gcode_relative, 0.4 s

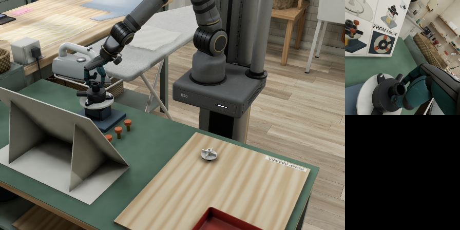R 413 -279 142, 0 0 -100, 48 -88 0, 13, tips 13 20 104, 12 55 105, 6 36 59. Base. Camera 1377 569 811, -74 -41 -53, -49 87 1

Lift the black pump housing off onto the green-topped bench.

G91 G1 X-0.1 Y2.2 Z26.5 A0.0 B0.0 C0.0 S0.0
M100 (thumb) 0.3 1.1 -0.5
M100 (middle) -0.4 0.1 -4.2
